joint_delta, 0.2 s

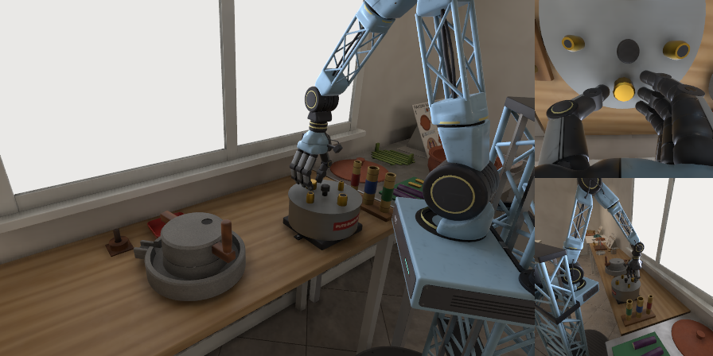R joints 31 14 -9 131 10 36 -98, 427 -277 162, 3 5 -100, 64 77 6, 48, tips 0 -37 175, 30 34 178, 0 34 178, -30 34 178. Torso joints 524. Camera 361 797 657, 19 -89 -42, -98 -21 2

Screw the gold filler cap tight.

R499501498500502499510493t500504501i500495500m500494500r500495500
